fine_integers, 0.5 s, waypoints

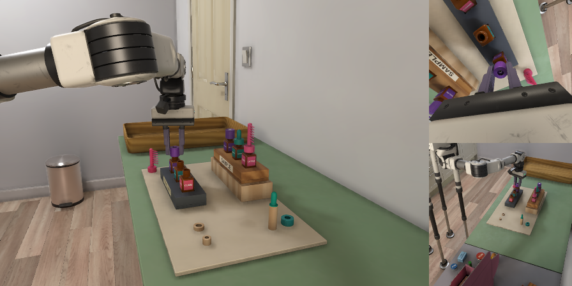R 630 301 100, 0 0 -100, -100 0 0, 26. Base. Camera 705 -551 355, 4 96 -27, 100 -4 0
63041,30110,9951,-22239,22178,-7,2580,0,0,0

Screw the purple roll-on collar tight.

62896,30090,9923,-7093,30583,-28,2192,4,2,0
